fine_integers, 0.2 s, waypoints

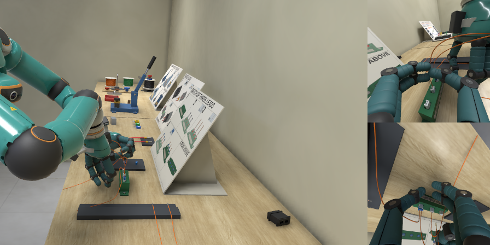R 419 -50 35, 22 19 -96, -59 80 3, 11, tips 0 -15 145, 12 14 147, -12 14 147. L 471 0 93, 39 -92 -8, -89 -36 -28, 0, tips 0 8 129, 12 -5 130, -12 -4 131. Base. Camera 421 -1020 435, 21 95 -22, 98 -19 9
41915,-4955,3508,-8899,27223,1686,1132,0,-1476,14504,1151,1383,14680,-1151,1351,14663,47080,-41,9325,14701,-13024,16375,0,0,774,12913,1152,-458,13033,-1151,-432,13064,0,0,0

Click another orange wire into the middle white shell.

41920,-4522,3110,-9328,26935,1335,1110,0,-1485,14503,1151,1373,14684,-1152,1288,14691,47032,-182,8048,15334,-10749,14933,0,0,543,12794,1151,-290,12937,-1152,-209,12932,0,7,0
